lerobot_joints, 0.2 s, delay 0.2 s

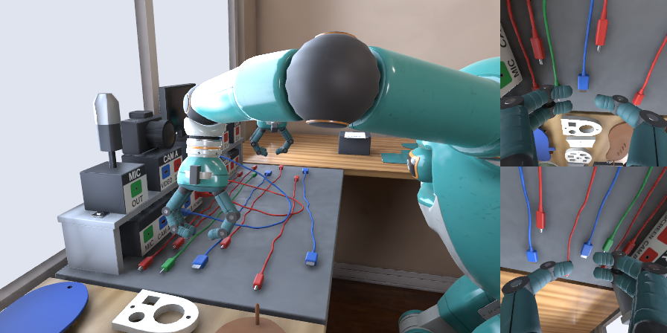R joints 129 72 -97 101 96 -85 35, 545 -252 74, 7 -18 -98, 94 35 0, 25, tips 0 -22 130, 12 20 131, -12 20 130. L joints 121 73 -92 96 94 -87 48, 553 292 50, 1 19 -98, -100 0 -1, 28, tips 0 23 129, 12 -22 130, -12 -22 131. Torso joints 358. Base. Camera 308 833 346, 26 -93 -27, -96 -27 -1
{"right_j1.pos": 128.8, "right_j2.pos": 71.7, "right_j3.pos": -96.8, "right_j4.pos": 101.4, "right_j5.pos": 96.2, "right_j6.pos": -85.0, "right_j7.pos": 34.9, "right_grip.pos": 20, "right_thumb_x.pos": 0.0, "right_thumb_y.pos": -22.1, "right_thumb_z.pos": 129.7, "right_index_x.pos": 11.5, "right_index_y.pos": 19.9, "right_index_z.pos": 130.6, "right_middle_x.pos": -11.5, "right_middle_y.pos": 20.4, "right_middle_z.pos": 130.3, "left_j1.pos": 120.8, "left_j2.pos": 73.5, "left_j3.pos": -91.6, "left_j4.pos": 96.3, "left_j5.pos": 94.3, "left_j6.pos": -87.4, "left_j7.pos": 48.2, "left_grip.pos": 22, "left_thumb_x.pos": 0.0, "left_thumb_y.pos": 23.1, "left_thumb_z.pos": 129.2, "left_index_x.pos": 11.5, "left_index_y.pos": -22.2, "left_index_z.pos": 130.4, "left_middle_x.pos": -11.5, "left_middle_y.pos": -22.1, "left_middle_z.pos": 130.5, "t1.pos": 358.5, "forward.pos": 0.0, "left.pos": 0.0, "turn_left.pos": 0.0}

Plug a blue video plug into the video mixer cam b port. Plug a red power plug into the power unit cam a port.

{"right_j1.pos": 127.0, "right_j2.pos": 79.2, "right_j3.pos": -100.1, "right_j4.pos": 100.1, "right_j5.pos": 96.5, "right_j6.pos": -84.2, "right_j7.pos": 41.5, "right_grip.pos": 20, "right_thumb_x.pos": 0.0, "right_thumb_y.pos": -22.0, "right_thumb_z.pos": 129.2, "right_index_x.pos": 11.5, "right_index_y.pos": 20.4, "right_index_z.pos": 130.2, "right_middle_x.pos": -11.5, "right_middle_y.pos": 20.5, "right_middle_z.pos": 130.3, "left_j1.pos": 120.9, "left_j2.pos": 73.5, "left_j3.pos": -91.5, "left_j4.pos": 96.3, "left_j5.pos": 94.3, "left_j6.pos": -87.5, "left_j7.pos": 48.2, "left_grip.pos": 22, "left_thumb_x.pos": 0.0, "left_thumb_y.pos": 23.9, "left_thumb_z.pos": 129.4, "left_index_x.pos": 11.5, "left_index_y.pos": -22.3, "left_index_z.pos": 130.3, "left_middle_x.pos": -11.5, "left_middle_y.pos": -22.4, "left_middle_z.pos": 130.4, "t1.pos": 357.8, "forward.pos": -0.2, "left.pos": 0.0, "turn_left.pos": 0.0}
